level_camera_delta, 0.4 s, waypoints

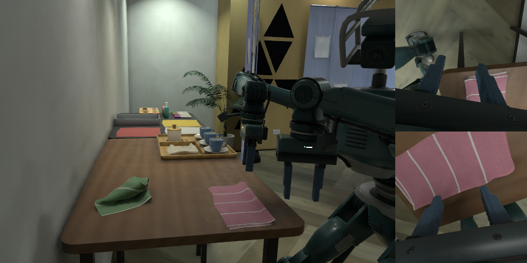R 152 274 846, -4 100 -3, 2 3 100, 55. L 221 253 591, 0 100 1, -99 0 17, 46. Base. Camera 1185, 0 21 98, 100 -2 0

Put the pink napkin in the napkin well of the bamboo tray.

R498499485504477496500 L500500500
